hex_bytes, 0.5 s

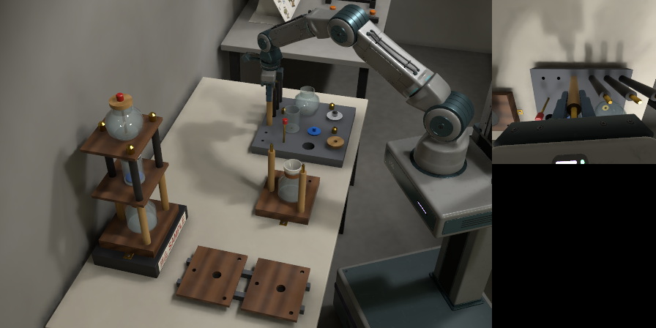R 62 1198 1810, 0 100 1, 18 -1 98, 21. Base. Camera 1325, -1 64 77, 100 2 0

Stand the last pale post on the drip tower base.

7F77B45C9800800800E6D800800800
